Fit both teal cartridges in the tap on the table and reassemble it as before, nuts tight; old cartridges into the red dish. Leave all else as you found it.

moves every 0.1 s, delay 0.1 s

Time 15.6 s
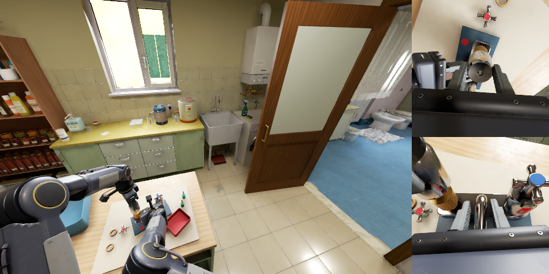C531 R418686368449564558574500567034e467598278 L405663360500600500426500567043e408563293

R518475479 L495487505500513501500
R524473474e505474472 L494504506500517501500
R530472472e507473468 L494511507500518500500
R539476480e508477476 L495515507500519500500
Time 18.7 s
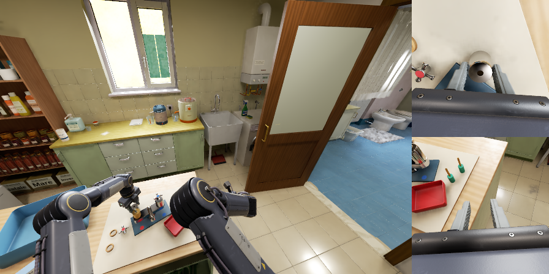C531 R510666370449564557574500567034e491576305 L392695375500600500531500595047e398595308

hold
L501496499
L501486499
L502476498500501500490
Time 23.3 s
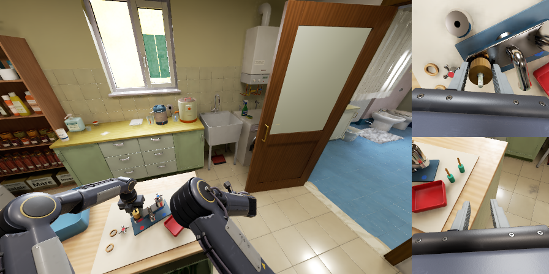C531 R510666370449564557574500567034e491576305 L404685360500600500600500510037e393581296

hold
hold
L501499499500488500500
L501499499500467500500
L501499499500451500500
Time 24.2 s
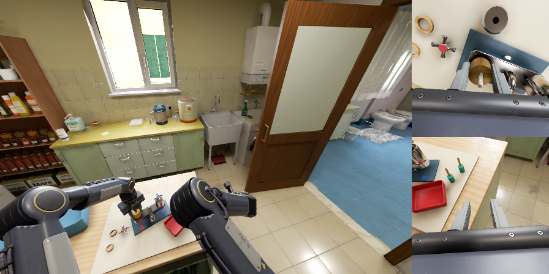C531 R510666370449564557574500567034e491577305 L404685360500600500551500586036e398577298

L501499500500445500500
L501499500500445500500
L501499500500445500500
L501499500500445500500
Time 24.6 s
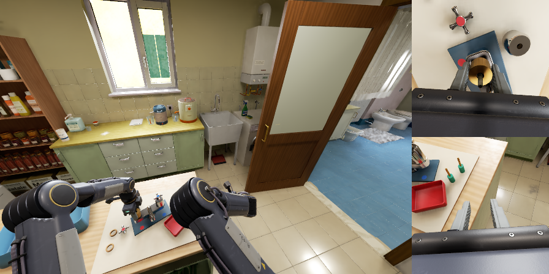C531 R510666370449564557574500567034e491577305 L404685360500600500473500596036e404574301

L501499500500446500500
L501499500500446500500
L501499500500446500500
L501499500500446500500
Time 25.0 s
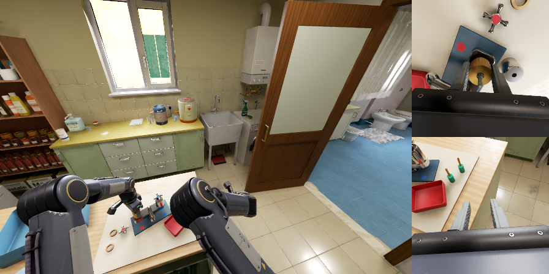C531 R510666370449564557574500567034e491577305 L404685360500600500412500547036e410572303

L501499501500444500500
L501499501500444500500
L501499501500444500500
L501499501500445500500
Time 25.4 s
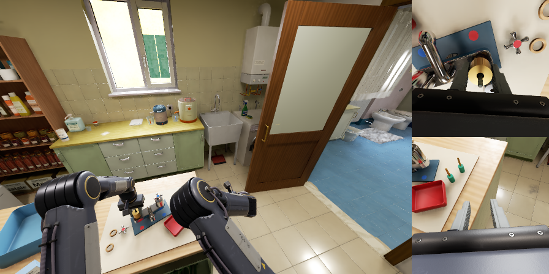C531 R510666370449564557574500567034e491577305 L404685360500600500405500467036e417570306

L500499501500445500500
L500499500500445500500
L500499500500445500500
L500499500500444500500
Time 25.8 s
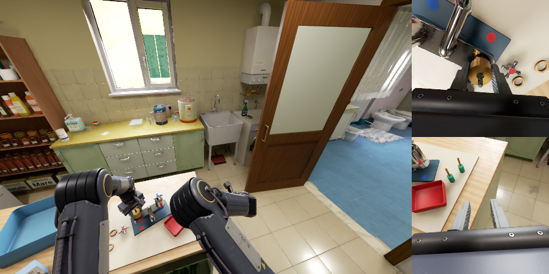C531 R510666370449564557574500567034e491577305 L404685360500600500459500409036e424570308

L500499500500446500500
L500499500500445500500
L500499500500446501500
L500499500500445501500
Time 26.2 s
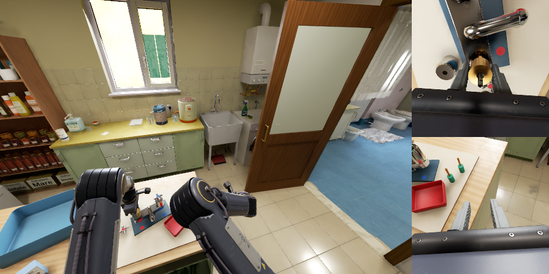C531 R510666370449564557574500567034e491576305 L404685360500600500538500408036e432571311

L500499500500445500500
L500499499500446500500
L500499499500445500500
L500499499500458500500
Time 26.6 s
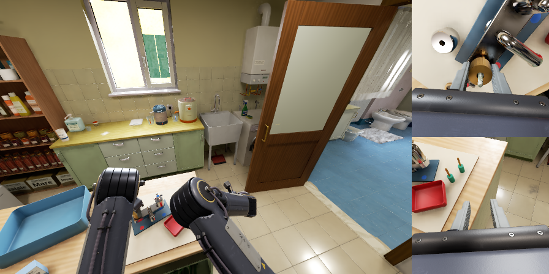C531 R510666370449564557574500567034e491576305 L404685360500600501593500464036e440573314

L501499499499479500500
hold
hold
L501499499500500500500
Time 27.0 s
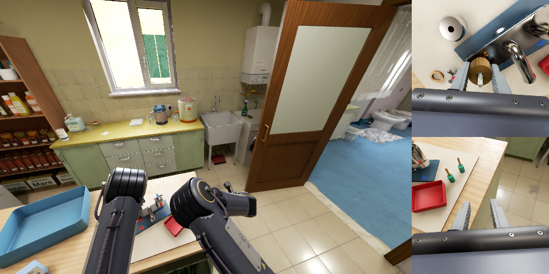C531 R510666370449564557574500567034e491576305 L404685360500600500600500492036e444575315

hold
L501499499500500500513
hold
hold
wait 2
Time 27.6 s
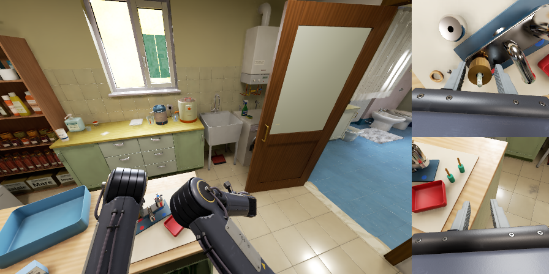C531 R510666370449564557574500567034e491576305 L404685360500600500600500492049e444575315

hold
L500499499500512500500
L500499499500534501500
L500499499500549501500
L501499499500553500500
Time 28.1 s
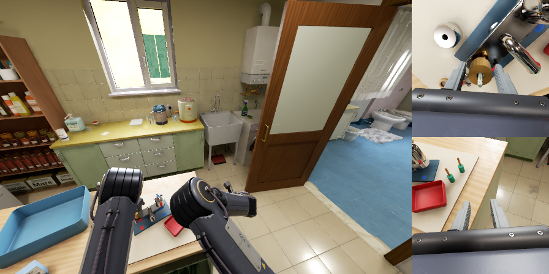C531 R510666370449564557574500567034e491576305 L404685360500600500592501461049e442574314

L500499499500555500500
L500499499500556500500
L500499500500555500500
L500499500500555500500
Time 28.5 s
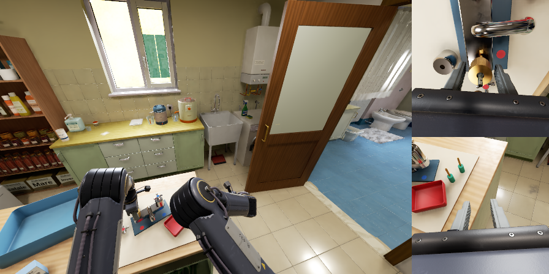C531 R510666370449564557574500567034e491576305 L404685360500600500535500406049e434571311

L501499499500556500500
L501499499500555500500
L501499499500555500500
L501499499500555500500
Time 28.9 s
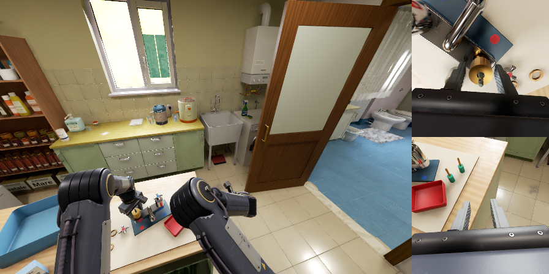C531 R510666370449564557574500567034e491576305 L404685360500600500455500411049e426570309

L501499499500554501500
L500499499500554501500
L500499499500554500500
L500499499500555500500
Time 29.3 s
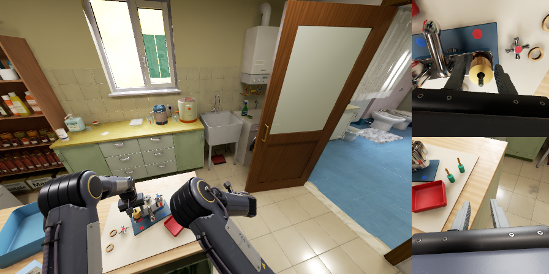C531 R510666370449564557574500567034e491576305 L404685360500600500404500471049e418570306

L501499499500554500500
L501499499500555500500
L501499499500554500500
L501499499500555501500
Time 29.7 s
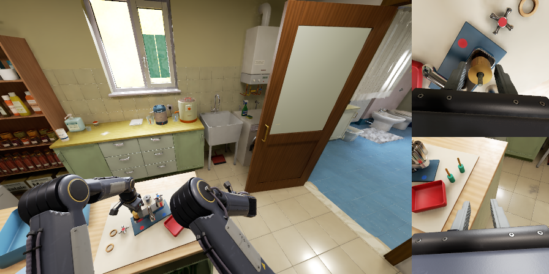C531 R510666370449564557574500567034e491576305 L404685360500600500413500549049e411572303

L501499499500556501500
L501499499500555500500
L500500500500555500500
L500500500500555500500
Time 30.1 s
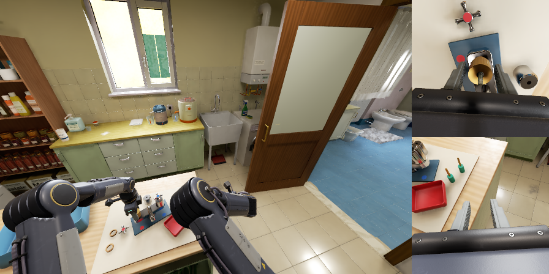C531 R510666370449564557574500567034e491576305 L404685360500600500476500597049e404574301

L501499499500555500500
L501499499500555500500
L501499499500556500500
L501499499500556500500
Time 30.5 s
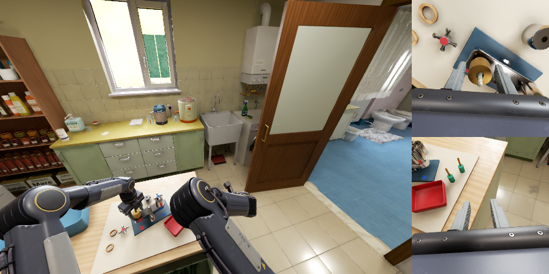C531 R510666370449564557574500567034e491576305 L404685360500600500554500584049e398577299

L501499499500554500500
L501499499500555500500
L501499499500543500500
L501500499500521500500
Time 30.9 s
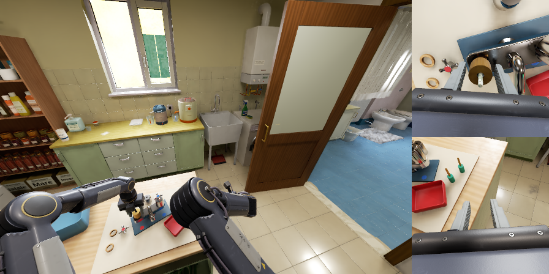C531 R510666370449564557574500567034e491576305 L404685360500600500598500520049e393581297

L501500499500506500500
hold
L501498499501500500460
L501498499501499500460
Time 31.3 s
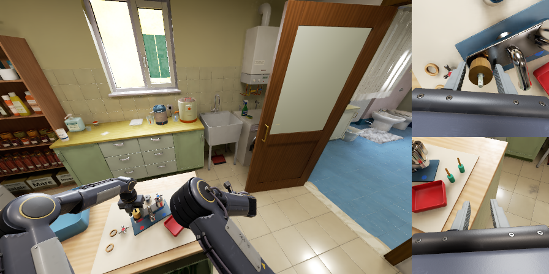C531 R510666370449564557574500567034e491576305 L404685360500600500600500509049e392582296

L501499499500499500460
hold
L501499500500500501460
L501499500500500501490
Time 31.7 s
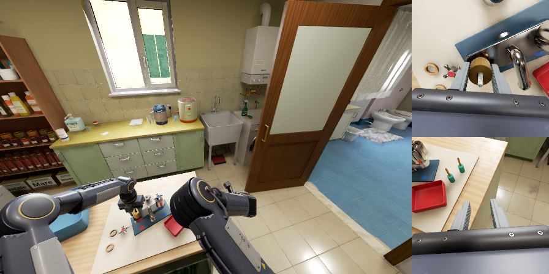C531 R510666370449564557574500567034e491576305 L404685360500600500599500510036e392582296

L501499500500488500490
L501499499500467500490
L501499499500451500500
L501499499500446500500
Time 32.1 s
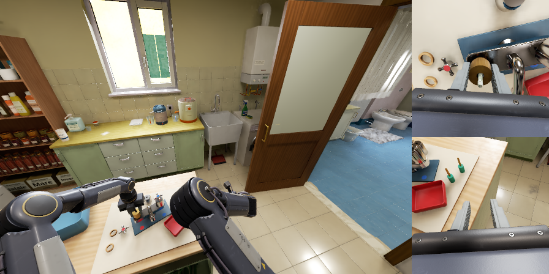C531 R510666370449564557574500567034e491576305 L404685360500600500591500540035e394581297

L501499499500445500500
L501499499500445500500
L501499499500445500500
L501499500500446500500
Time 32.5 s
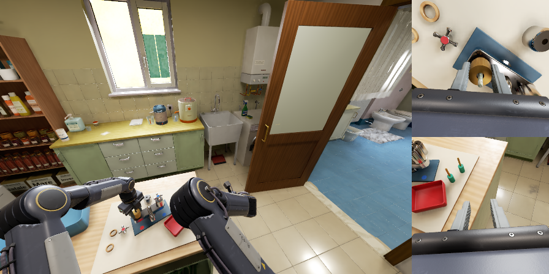C531 R510666370449564557574500567034e491576305 L404685360500600500533500594035e399577299

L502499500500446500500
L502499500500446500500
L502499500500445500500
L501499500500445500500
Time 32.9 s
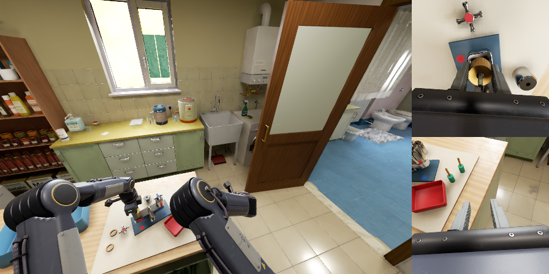C531 R510666370449564557574500567034e491577305 L404685360500600500454500589035e405574301

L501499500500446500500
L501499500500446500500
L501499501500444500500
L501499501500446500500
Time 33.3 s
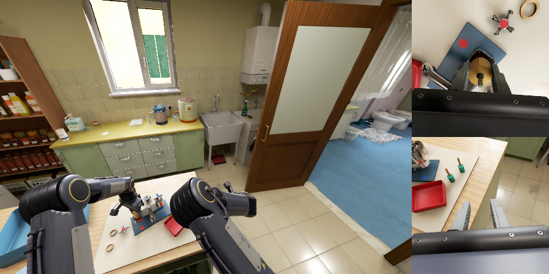C531 R510666370449564557574500567034e491577305 L404685360500600500404500528035e411571303

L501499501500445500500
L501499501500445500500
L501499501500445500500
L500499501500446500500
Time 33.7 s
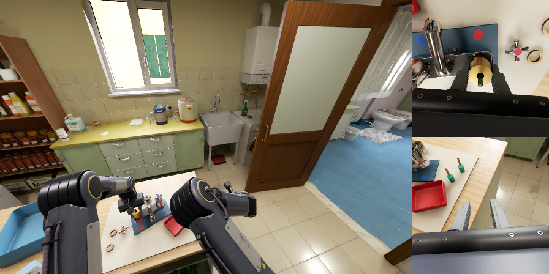C531 R510666370449564557574500567034e491577305 L404685360500600500414500449035e418570306

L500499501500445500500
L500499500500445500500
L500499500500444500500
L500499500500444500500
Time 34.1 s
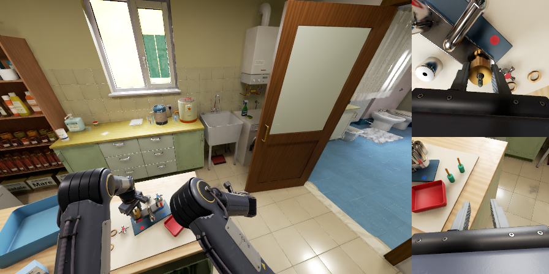C531 R510666370449564557574500567034e491577305 L404685360500600500478500402035e426570309

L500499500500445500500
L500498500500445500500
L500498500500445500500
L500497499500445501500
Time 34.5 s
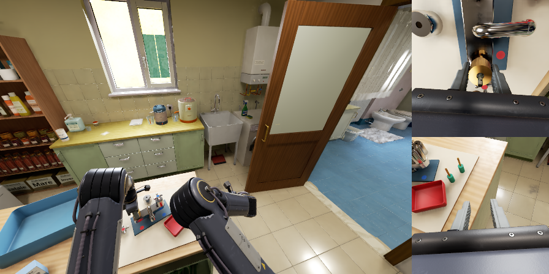C531 R510666370449564557574500567034e491576305 L404684360500600500556500417035e434571311

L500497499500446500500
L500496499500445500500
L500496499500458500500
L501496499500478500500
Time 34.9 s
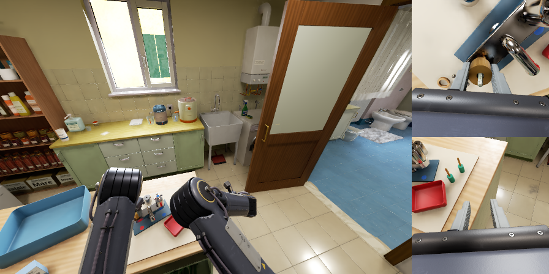C531 R510666370449564557574500567034e491576305 L404684360500600500598500482035e442574314

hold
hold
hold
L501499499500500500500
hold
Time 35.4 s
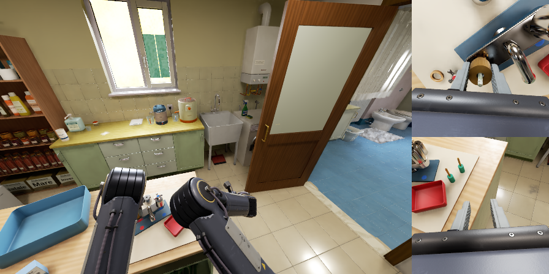C531 R510666370449564557574500567034e491576305 L404684360500600500600500492035e444574314

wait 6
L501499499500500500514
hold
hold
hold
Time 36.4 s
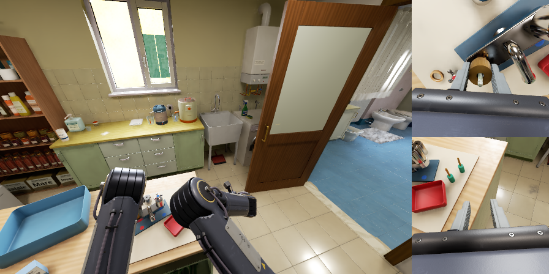C531 R510666370449564557574500567034e491576305 L404684360500600500600500493035e444575315

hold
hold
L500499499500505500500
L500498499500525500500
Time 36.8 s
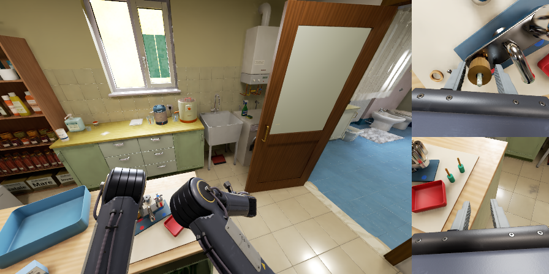C531 R510666370449564557574500567034e491576305 L404684360500600500600500492049e444575315

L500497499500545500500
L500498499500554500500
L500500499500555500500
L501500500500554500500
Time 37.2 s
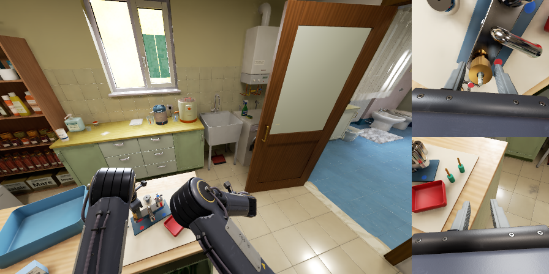C531 R510666370449564557574500567034e491576305 L404684360500600500575500434049e438572313

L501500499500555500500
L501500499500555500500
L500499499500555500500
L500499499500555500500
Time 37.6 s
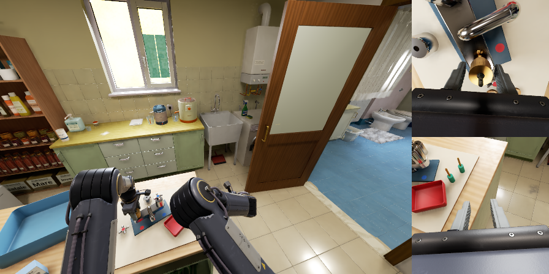C531 R510666370449564557574500567034e491576305 L404685360500600500503500400049e430571310

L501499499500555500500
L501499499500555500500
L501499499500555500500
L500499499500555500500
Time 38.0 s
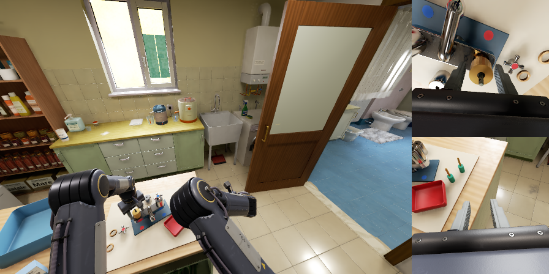C531 R510666370449564557574500567034e491576305 L404684360500600500430500429049e422570307

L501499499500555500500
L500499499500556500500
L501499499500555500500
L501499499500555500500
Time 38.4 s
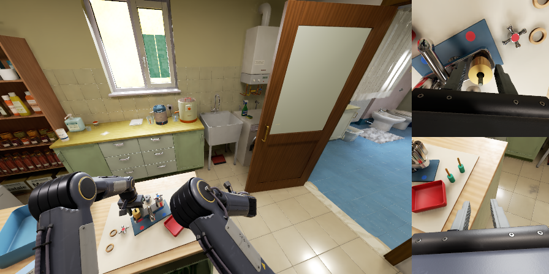C531 R510666370449564557574500567034e491576305 L404684360500600500400500504049e415571305

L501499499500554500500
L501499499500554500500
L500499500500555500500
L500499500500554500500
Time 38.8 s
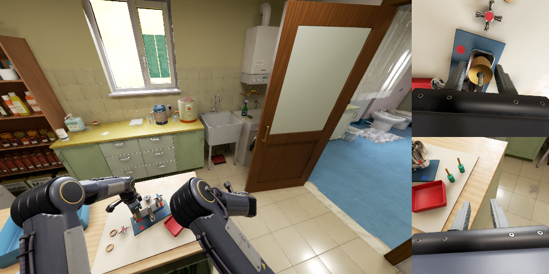C531 R510666370449564557574500567034e491576305 L404684360500600500433500574049e408572302

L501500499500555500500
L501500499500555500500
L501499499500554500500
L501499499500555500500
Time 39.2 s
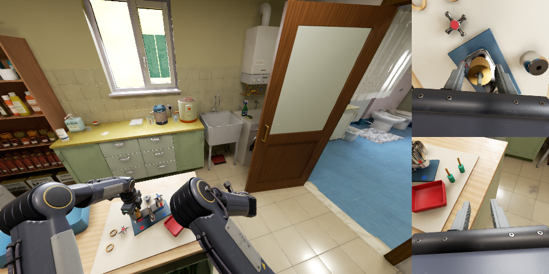C531 R510666370449564557574500567034e491576305 L404684360500600500508500600049e401575300

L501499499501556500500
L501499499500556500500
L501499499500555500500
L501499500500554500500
